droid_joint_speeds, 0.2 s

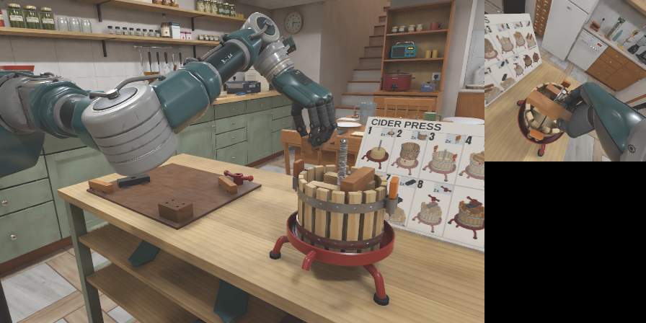R joints 96 122 -72 105 54 -102 84, 181 -687 279, 16 -6 -98, -34 -94 0, 19, tips 15 29 124, 21 63 125, 4 63 125, -13 61 122, -28 60 109. Torso joints 635. Base. Camera -463 -725 414, 92 27 -28, 28 -96 -3

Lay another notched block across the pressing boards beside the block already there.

[0.03, 0.16, -0.17, -0.02, -0.03, 0.21, -0.03, 0.95, 0.000, 0.000, 0.000, 0.000, 0.000, 0.000, 0.000, 0.000, 0.000, 0.000, 0.000, 0.000, 0.000, 0.000, 0.000, -0.006, 0.000, 0.000, 0.00]
